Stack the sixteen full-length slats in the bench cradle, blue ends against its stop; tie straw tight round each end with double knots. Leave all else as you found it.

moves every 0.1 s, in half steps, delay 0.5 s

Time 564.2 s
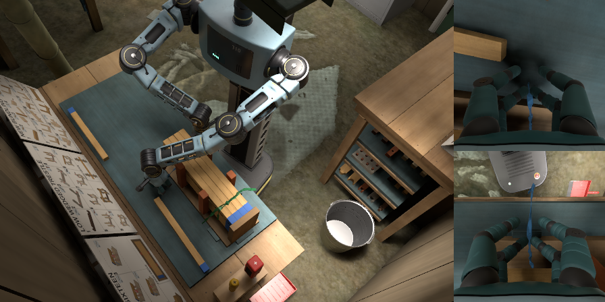C562 R491846445504600504563500422027t519479631i519521631m481509629r481491629e430757477 L449852400504600504424500565026t518521631i519479631m481492627r481508628e516769415

Rm500505501r500495501
Rm500505501r500495501
Rm500505501r500495501
Rm500505500r500495500
Rm500505500r500495500
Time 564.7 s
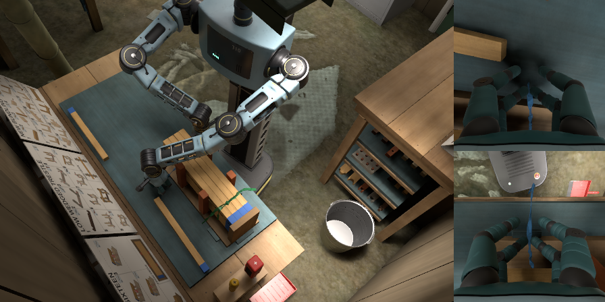C562 R491846445504600504563500422027t519479631i519521631m481510629r481490629e430757477 L449852400504600504424500565026t518521631i519479631m481492627r481508628e516769415

Rm500505500r500495500
Rm500505501r500495501
hold
hold
Rr500499500
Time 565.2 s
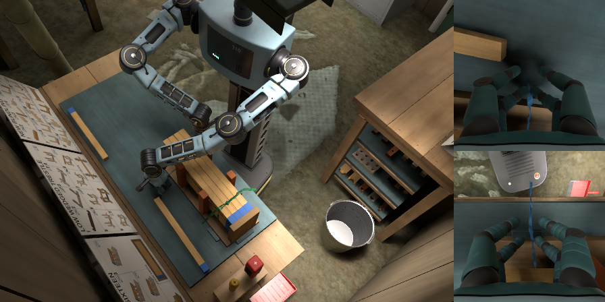C562 R491846445504600504563500422027t519479631i519521631m481518630r481482630e430757477 L449852400504600504424500565026t518521631i519479631m481492627r481508628e516769415

hold
Rm500499500r500501500
R502496504498500502500t500502500i500496499m500495499r500505499 L502494504500498502500
R505488506t500505499i500491497m500490497r500510497 L503488506502496504500
R509478509496500504500t500502500i500496499m500496499r500504499 L501476510503492508500
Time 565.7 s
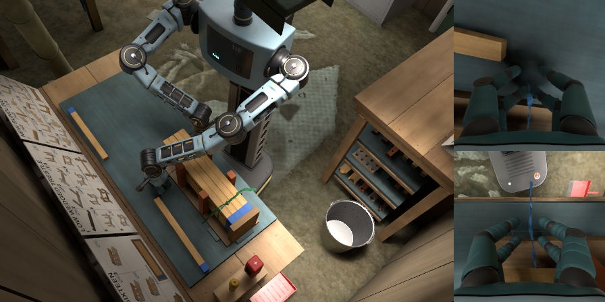C562 R491846445504600504563500422027t519479631i519521631m481522631r481478631e430757477 L449852400504600504424500565026t518521631i519479631m481492627r481508628e516769415

R511470513496500504500t500499501i500503501m500503501r500498501 L500462516503490510500
R514468515495500507500 L498448520503488514500
R512470517 L498438522506486517500
R510478517492500503500m500502500 L500432520506486519500
R506488517489500495500 L500426516508488521500
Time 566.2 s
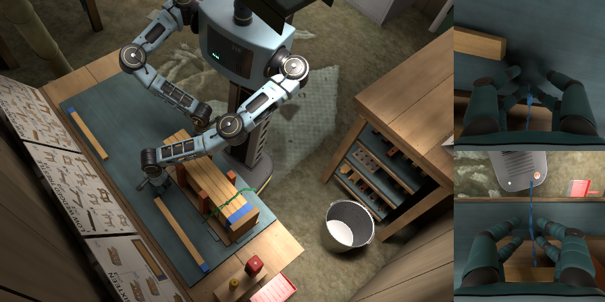C562 R491845446503600503563500422018t519482630i519516629m481516630r481484629e430756476 L449851400502600505423499564026t518521631i519479631m481492627r481508628e518768413

R502496518481502488500 L501420514506492523500
R500500520470502479500 L501412510507494525500
R498502524459502472500 L503402510507494529500
R499504526453502469500 L503392508507494533500
R499504526450502467500 L505384508506494538500
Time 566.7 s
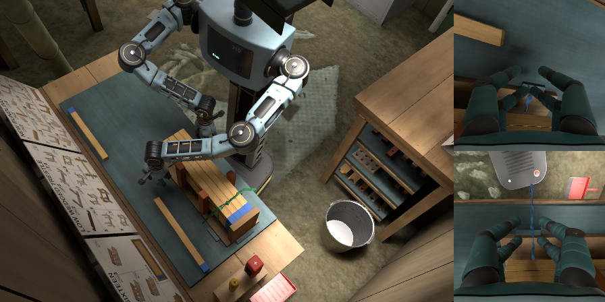C562 R493840448501600499563499422025t519479631i519521631m481521631r481480631e429753476 L448840404491599506419489557026t518521631i519479631m481492627r481508628e525765404

R498502524452500467500 L505374506506494542500
R500502520459500470500e455538605 L505370506506494544500
R500502516467500477500e471532587 L505366506505494544500
R499502510478500484500e484522560 L506364503504494540500
R501502506487500493500e491512533 L506364503504494538500
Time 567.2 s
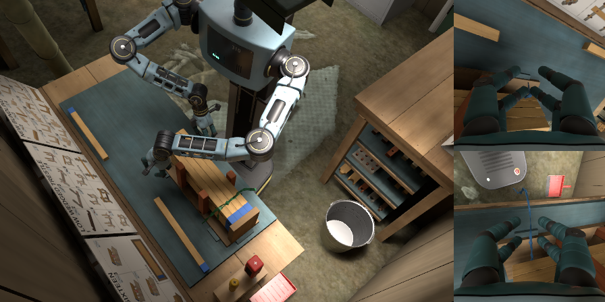C562 R493840451516596475559471425026t519479631i519521631m481521631r481479631e420755486 L447822405471595509420471553026t518521631i519479631m481492627r481508628e537759394

L506366503503494534500
L504370504501494530500
L505370506501494526500
L505370506498492522500
L507366507498492518500
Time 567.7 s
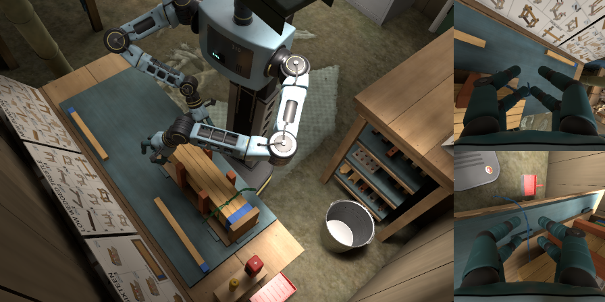C562 R493841454531583453552444435026t519479631i519521631m481521631r481479631e412763505 L447795406445583510430447548026t518521631i519479631m481492627r481509628e552753388

L507358507498492516500
L509354507499492514500
L509350507499492514500
L509354509499492514500
L509360509499492514500
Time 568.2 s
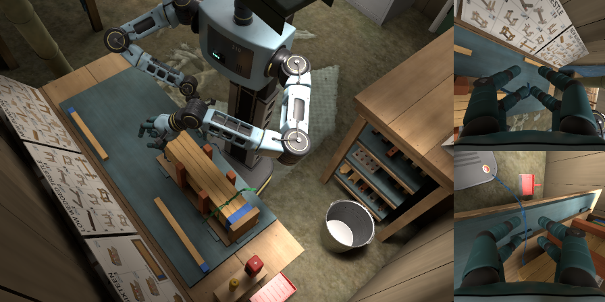C562 R493841454531582452551443436026t519479631i519521631m481521631r481479631e412764506 L448766407429570506440434544026t518521631i519479631m481492627r481509628e560745386

L509372509499492512500e491442509
L509386507499492510500
L507408507499494508500
R500498502 L507432505499496506500
L504458504
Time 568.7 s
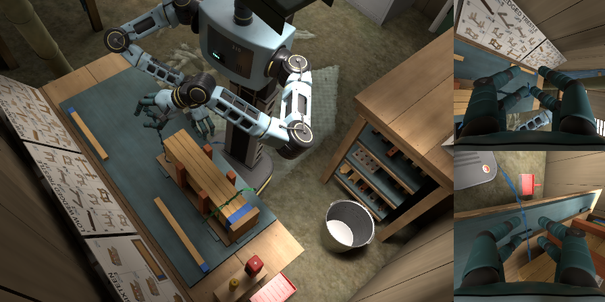C562 R493841454531582452551443436026t519479631i519521631m481521631r481479631e412764506 L449737408422562502444429542026t518521631i519479631m481492627r481509628e558735386

L502478504
hold
hold
hold
hold
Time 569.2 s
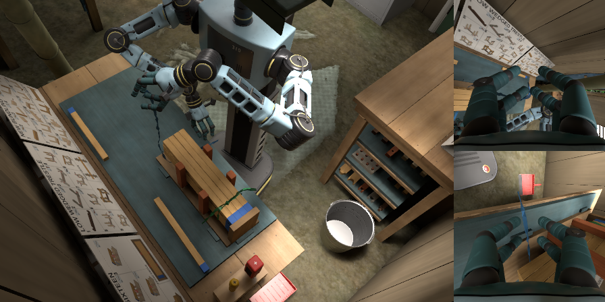C562 R493841454531582452551443436026t519479631i519521631m481521631r481479631e412764506 L450720408419559498446426540026t518521631i519479631m481492627r481509628e557727388

hold
hold
hold
hold
hold
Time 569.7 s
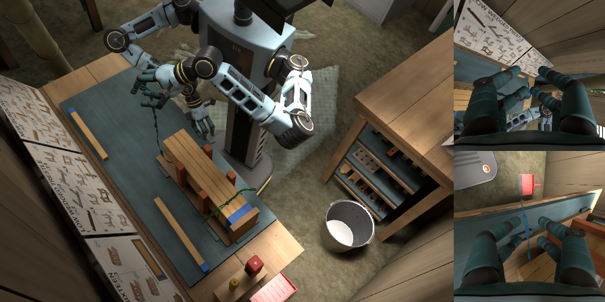C562 R493841454531582452551443436026t519479631i519521631m481521631r481479631e412764506 L450718408419558498446426540026t518521631i519479631m481492627r481509628e557726388

hold
hold
R504502498509500505500
R507504491519500512500
R510508483535500525500
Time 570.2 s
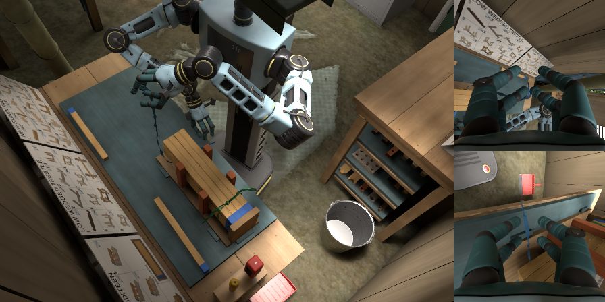C562 R493841454531582452551443436026t519479631i519521631m481521631r481479631e412764506 L450718408419558498446426540026t518521631i519479631m481492627r481509628e557726388

R514510476548500535500
R515510472557498542500
R519510472559498542500
R518506478552498537500
R516504484541500528500
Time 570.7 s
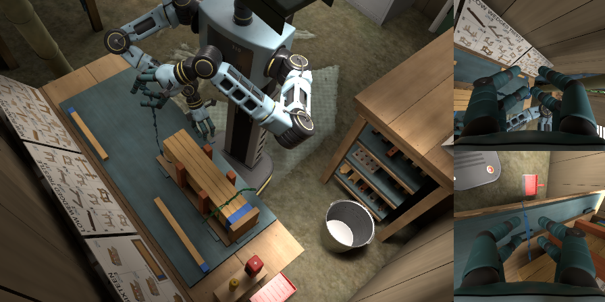C562 R493841453529586457553448433026t519479631i519521631m481521631r481479631e413763503 L450718409419558498446426540026t518521631i519479631m481492627r481509628e557726388

R511500493526500517500
hold
hold
hold
hold
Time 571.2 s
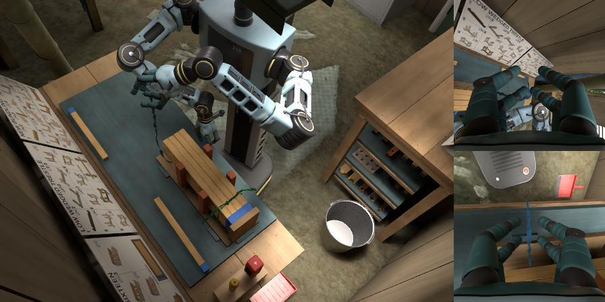C562 R496844448502600493562493422026t519479631i519521631m481521631r481479631e430756476 L451718408419558498446426540026t518521631i519479631m481492627r481509628e557726388

hold
R500506504498500502500
R502512504e508502495
R502522504496500504500e511504493
R505526506496500504500
R502528504
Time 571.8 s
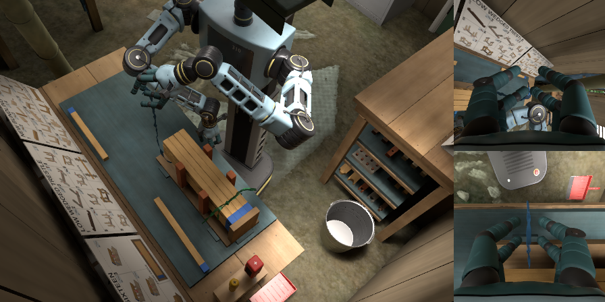C562 R496844448498600499562500422026t519479631i519521631m481521631r481479631e433756473 L450718408419558498446426540026t518521631i519479631m481492627r481509628e557726388

R500528504
R500524502498500500500
R500520502
hold
hold
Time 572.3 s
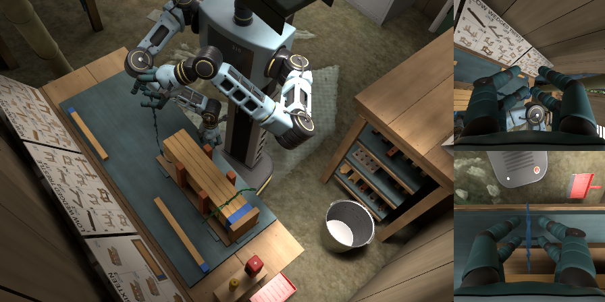C562 R497848448496600498562500422026t519479631i519521631m481521631r481479631e435757472 L450718408419558498446426540026t518521631i519479631m481492627r481509628e557726388

hold
hold
Rm500496500r500505499
Rm500493498r500507498
hold
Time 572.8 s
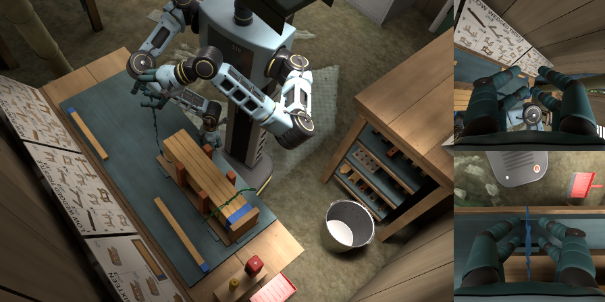C562 R497852448496600497562500422026t519479631i519521631m481521631r481479631e436759472 L450718408419558498446426540026t518521631i519479631m481492627r481509628e557726388

Rm500493498r500507498
Rm500494498r500506498
Rm500494498r500506498
Rm500494498r500506498
Rm500494498r500506498
Rm500494497r500506497
Rm500494497r500506497
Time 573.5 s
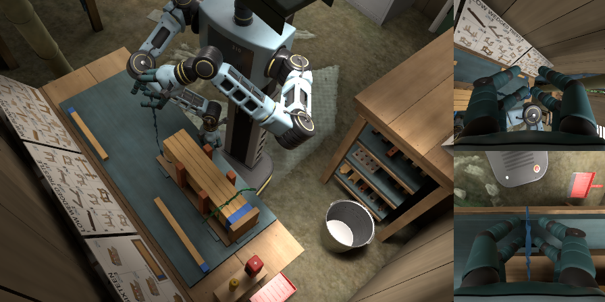C562 R497852448496600497562500422026t519479631i519521631m481514629r481487629e436759472 L450718408419558498446426540026t518521631i519479631m481492627r481509628e557726388

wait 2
R499490506498496502500 L502504502
R497478512498492502500 L506510501
R496458517496486504500 L510520501
R494440521496480504500 L514530503502502500500
R490428521496476502500 L518542502502504500500
R488420521496474500500 L522550502
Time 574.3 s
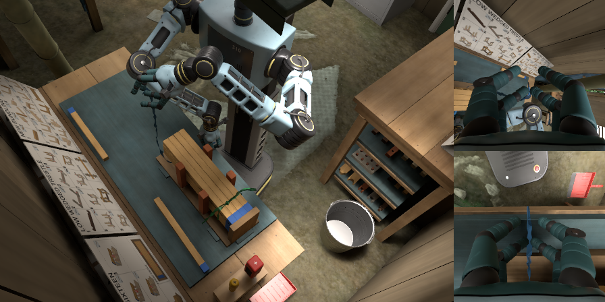C562 R497852448496600497562500422026t519479631i519521631m481509627r481491628e436759472 L450718408419558498446426540026t518521631i519479631m481492627r481509628e557726388

R486408518496470496500e464430520 L526558499502504498500
R482396516495466492500 L526564499504506496500
R479384512495460488500m500494497 L528568501504506496500
R477378510493456487500 L530568503504506496500
R475376511493454487500 L531566505504504496500
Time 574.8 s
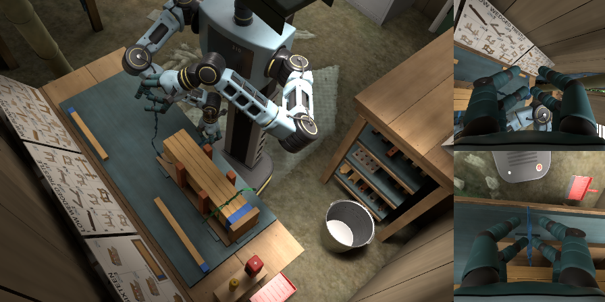C562 R495842451495600494571499430026t519479631i519521631m481509627r481491628e434754473 L453724408418558499447425540026t518521631i519479631m481492627r481509628e560729387

R475380509493454489500r500506497 L531566507505504493500
R473392509495454492500 L531564509513500489500
R473404509498452498500 L533566509520494482500
R469412509498452502500 L537566510535486470500
R467418509501450506500e481460552 L541570512548476459500
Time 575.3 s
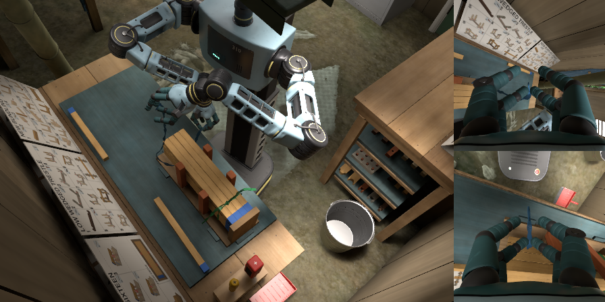C562 R491818453505599488588490453026t519479631i519521631m481509627r481491628e421736483 L459738407420559504447425540026t518521631i519479631m481492627r481509628e570737386

R465422510501450508500 L546574515563466447500
R463426510501448512500 L550576519572458440500
R463432510499448512500 L553578523580452434500
R463438508499446512500 L555576527581448431500
R462446506499448512500 L555574530577448432500e500514500
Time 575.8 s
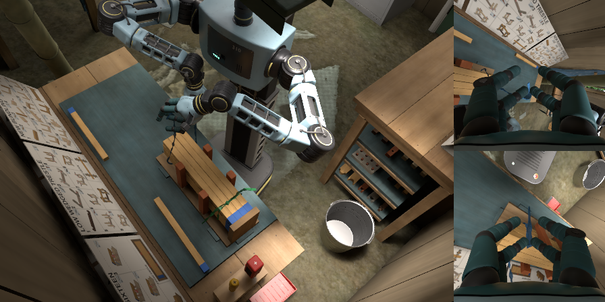C562 R486800455510599488597487480026t519479631i519521631m481509627r481491628e415728494 L465750409426567509437427528026t518521631i519479631m481492627r481509628e574741386

R464452504497450512500 L556572532572450434500
R468462499497452510500 L554566535560452442500
R472472497495452507500 L550562539553452448500
R473482493494452503500 L549560545547446449500
R475486491492450499500e489512529 L548560553547438447500
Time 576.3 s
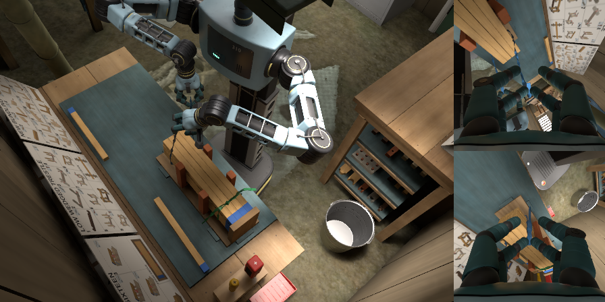C562 R478786456507599490599495516026t519479631i519521631m481509627r481491628e412722504 L476766413452583530413459473026t518521631i519479631m481492627r481509628e574744386

R473488489490448497500 L545560562548430441500
R473490489489446493500 L543560568550422437500
R474492487489448491500 L537556571550418435500
R474494487489450489500 L533550571548416435500
R476494484489454487500 L529542569542422441500
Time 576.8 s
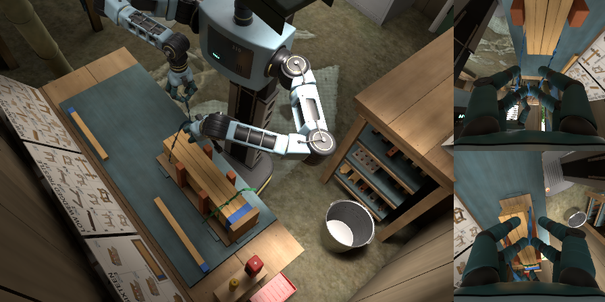C562 R472780455506599489588500548026t519479631i519521631m481509627r481491628e410722510 L487780421470581551424511436026t518521631i519479631m481492627r481509628e578748387

R478496486489460487500 L524536562537430448500
R481498488491468487500 L519526552530444459500
R483500488493478489500 L514518541523460469500
R488500485497486488500 L511510529514474480500
R496502478499494488500 L508504521
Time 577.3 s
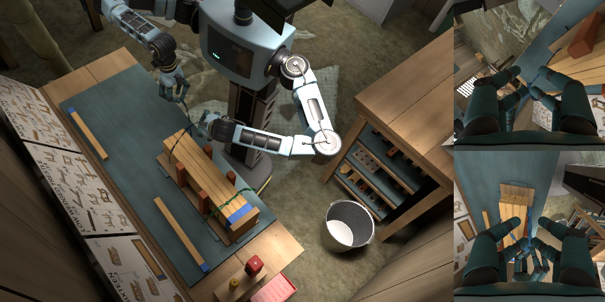C562 R467778452516598486565500576026t519479631i519521631m481509627r481491628e408726516 L494791434472574561481558421026t518521631i519479631m481492627r481508628e585751389

R507504469501498488500 L507500513502492496500
R518504460503500490500e506500459 L507498511
R527506449505500489500e510498443 L507498509500496500500
R532506442505500489500 L505498510
R538506438507500489500 L505498508
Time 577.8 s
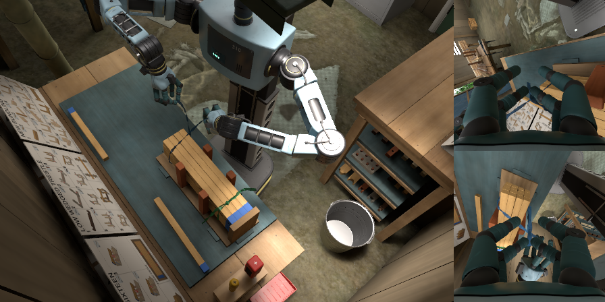C562 R463778449528595485549499587026t519479631i519521631m481509627r481491628e406732520 L497796443469570564523571433026t518521631i519479631m481492627r481508628e589753390

R540508438507500491500 L503498508
R538508438507502493500 L503498508500498502500
R538508442508502495500
R537512446508506499500 L501498506
R535514450508508503500e535496434
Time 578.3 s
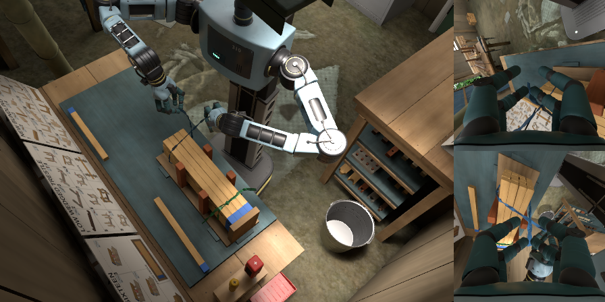C562 R468779438536593489548492587026t519479631i519521631m481509627r481491628e408732509 L498796445468570563525571434026t518521631i519479631m481492627r481508628e590752390

R535520452511514507500e540490436 L499500506
R533526452513518509500
R534532456515520511500 L497502506
R530536461515522512500
R525540469515522512500
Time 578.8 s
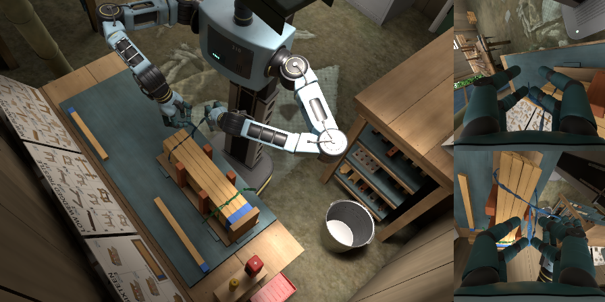C562 R475781427538592494549485586026t519479631i519521631m481509627r481491628e413733497 L499795446467570563525571434026t518521631i519479631m481492627r481508628e591752391

R518542476515520512500 L499500506
R512548483513518511500
R507552487513518511500
R505558489513518509500e531518469 L499498506
R503558492513516509500e529516473 L499498506
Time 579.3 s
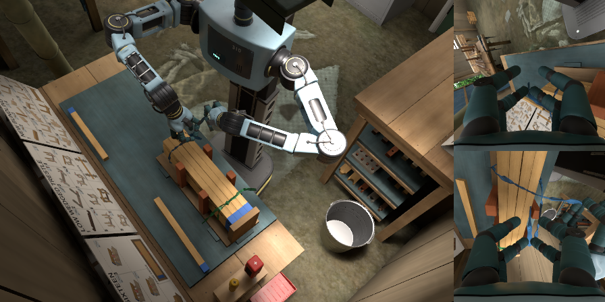C562 R481787418532595500560480577026t519479631i519521631m481509627r481491628e421732484 L498796446467570563525571434026t518521631i519479631m481492627r481508628e590753390

R503556494511514507500 L501496506
R502550498509512505500 L501496506
R500542502504510504500 L503496508
R497536508502508502500 L501496508
R493530513500506502500 L501496508
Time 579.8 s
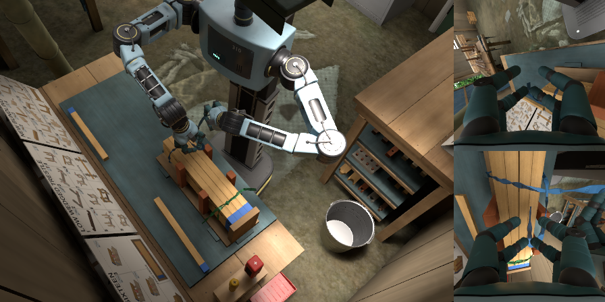C562 R483798414525597507572476566026t519479631i519521631m481509627r481491628e430736475 L498796447467570563525571434026t518521631i519479631m481492627r481508628e589753390

R491526515498506500500 L501496506
R491522515 L501496506
R491516513 L502496504
R495508509500502500500
hold
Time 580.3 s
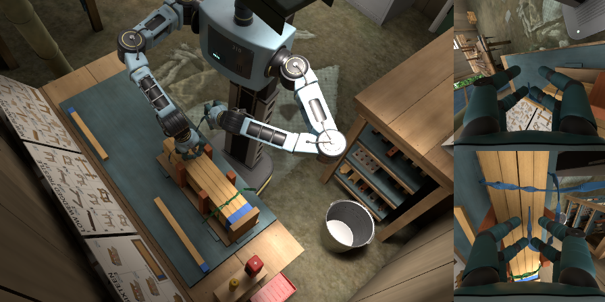C562 R483807414523597510577476559026t519479631i519521631m481509627r481491628e431739473 L498795447467570563525571434026t518521631i519479631m481492627r481508628e589752390

hold
hold
hold
L498500504
R499498506
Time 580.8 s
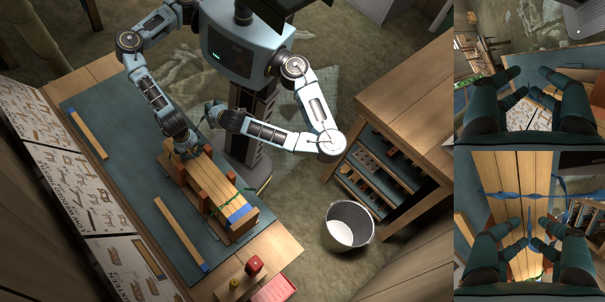C562 R482810415523597509578476558026t519479631i519521631m481509627r481491628e430741474 L499795447467570563525571434026t518521631i519479631m481492627r481508628e590752390

L496500504
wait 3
R497500508502500498500 L502498504
R493504513503500494500 L505496506
R490506521505500489500 L505494508
R487508528507500485500 L505492510
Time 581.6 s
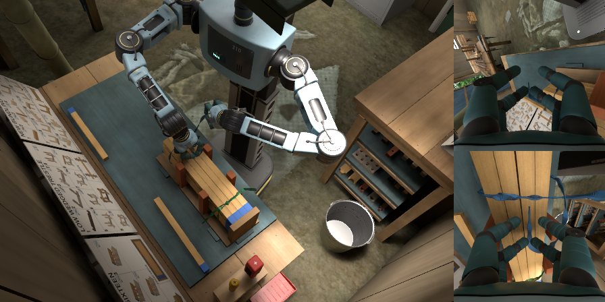C562 R482810416523597509578476558026t519479631i519521631m481509627r481491628e429740475 L498795448467570563525571434026t518521631i519479631m481492627r481508628e589752390

R487508528507500485500 L507492509
R487506526507500487500 L507492509
R490498517e491500507
R491490509 L505496506e496494500
R492480503
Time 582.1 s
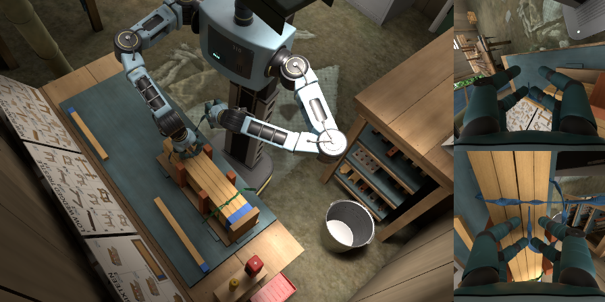C562 R481811417527596511577472557026t519479631i519521631m481509627r481491628e428741476 L499794448467570563525571434026t518521631i519479631m481492627r481508628e590752390

R490474499
R490472499
R488472501 L501498506
R488478503
R490482505
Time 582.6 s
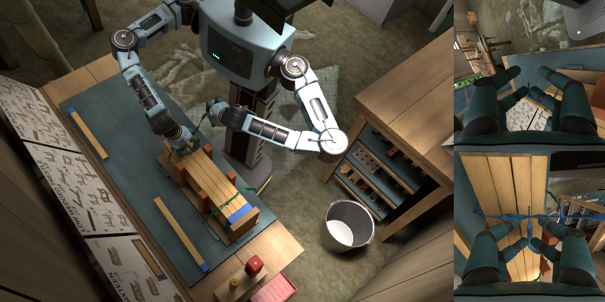C562 R479811421533593514575465556026t519479631i519521631m481509627r481491628e425743479 L500793449467570563525571434026t518521631i519479631m481492627r481508628e591752391

R494488505
L500500502
hold
hold
hold
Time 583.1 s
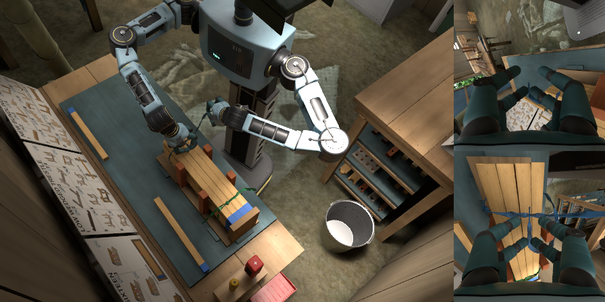C562 R476806420533593514575465556026t519479631i519521631m481509627r481491628e424740480 L500793449467570563525571434026t518521631i519479631m481492627r481508628e591751391

R495498509502500498500
R489498513506500495500
R482498522507500491500
R477500527509500489500
R477500527509500487500
R480502524505502489500
R488508519489506493500 L500498502
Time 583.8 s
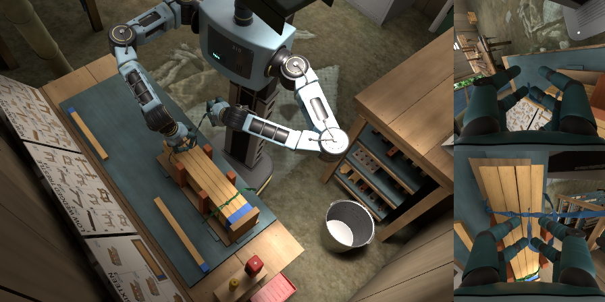C562 R476805421533593514575465556026t519479631i519521631m481509627r481491628e423740480 L500793449467570563525571434026t518521631i519479631m481492627r481508628e591751391

R498516516472510497500
R504520518454514501500 L502494500
R506518521440516502500 L502492498
R505514526428516501500e447498608 L502490496
R503510528418514500500 L501488494
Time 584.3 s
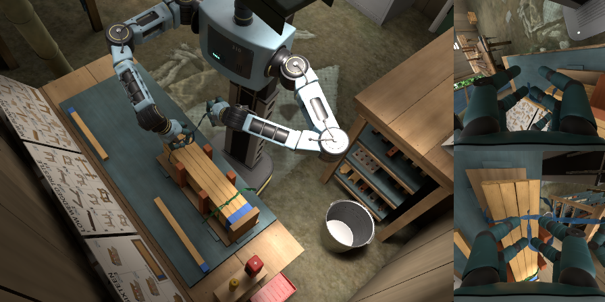C562 R472805425540590519572456554026t519479631i519521631m481509627r481491628e419743485 L500793449467570563525571434026t518521631i519479631m481492627r481508628e591751391

R503504526419510498500 L501488492
R504500524429506495500 L501488490
R506498517451502497500 L501488492
R505502512474500497500 L501490492
R505506506 L501492494
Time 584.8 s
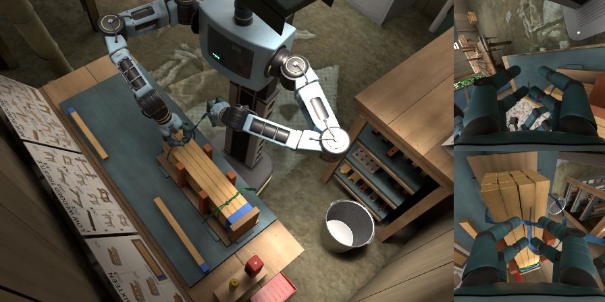C562 R472809427539590482578478558026t519479631i519521631m481509627r481491628e409743503 L500792448467570563525571434026t518521631i519479631m481492627r481508628e592750391

R502508502 L501494494
R502506502498500500500 L502496498
hold
hold
hold
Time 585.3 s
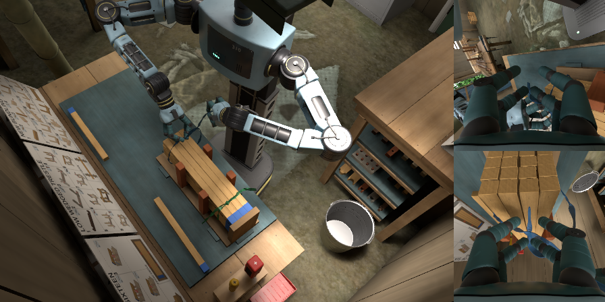C562 R472810430539577449580499560026t519479631i519521631m481509627r481491627e406746517 L500790446467570563525571434026t518521631i519479631m481492627r481508628e593750391

R500500502
hold
hold
hold
R502500502 L502500502
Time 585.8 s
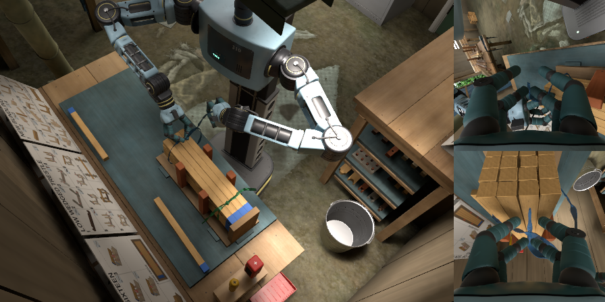C562 R472811430539575447580500560026t519479631i519521631m481509627r481491627e406748517 L501789445467570563525571434026t518521631i519479631m481492627r481508628e593749391

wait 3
Rt500506500i500497500
Ri500493498
Rt500506500
Rt500507499i500493498
Rt500507499i500494498
Rt500507498
Rt500507498i500495499
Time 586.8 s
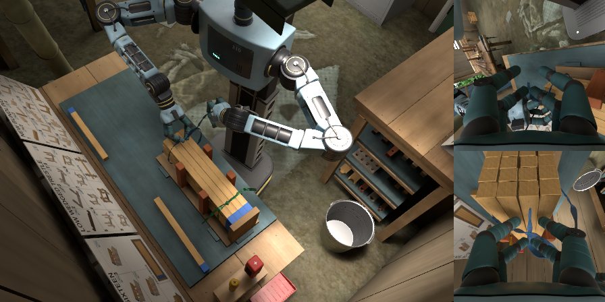C562 R472811430539575447580500560025t519480631i519521631m481509627r481491627e406748517 L501789445467570563525571434026t518521631i519479631m481492627r481508628e593749391

Ri500496499
Ri500496499
Ri500495499
hold
hold
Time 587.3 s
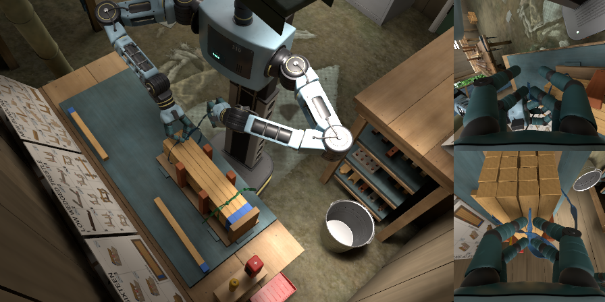C562 R472811430539575447580500560005t519491630i519512629m481509627r481491627e406748517 L501789445467570563525571434026t518521631i519479631m481492627r481508628e593749391

Ri500495498m500506502r500494502
hold
Rm500506502r500494502
Ri500495498m500507502r500493502
Rm500507502r500494502
Rm500507502
Rm500507501r500497501
Rm500507501
Rm500507501
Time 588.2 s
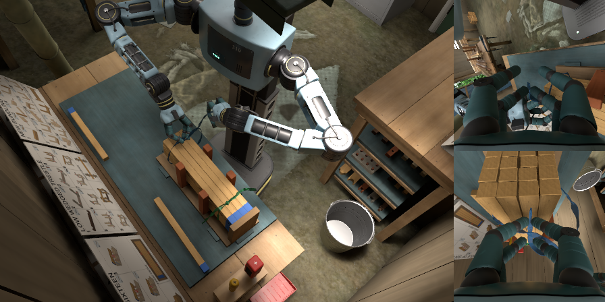C562 R472811430539575447580500560002t519493630i519511629m481514629r481487629e406748517 L501789445467570563525571434026t518521631i519479631m481492627r481508628e593749391

Rm500507501
Rm500507501
Rm500507501
Rm500507500
Rm500506500
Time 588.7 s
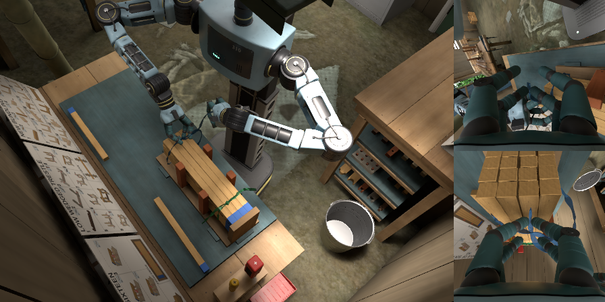C562 R472811430539575447580500560002t519493630i519511629m481523631r481481631e406748517 L501789445467570563525571434026t518521631i519479631m481492627r481508628e593749391

Rm500505500
Rm500505500
Rm500505499
R502496500510498501500m500505499 L502504502
R502492498524496502500m500505499 L504512502
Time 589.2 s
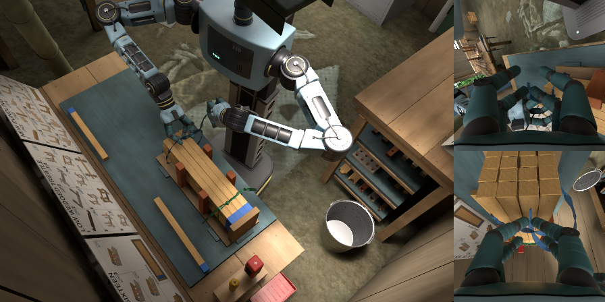C562 R472811430539575447580500560002t519493630i519511629m481533632r481481631e406748517 L501789445467570563525571434026t518521631i519479631m481492627r481508628e593749391

R503486494549494505500m500505499 L508524501
R505478491571490507500 L510536501
R509470491583488508500 L512542501
R513462493585486507500 L512544499
R514460497569486507500 L510538501
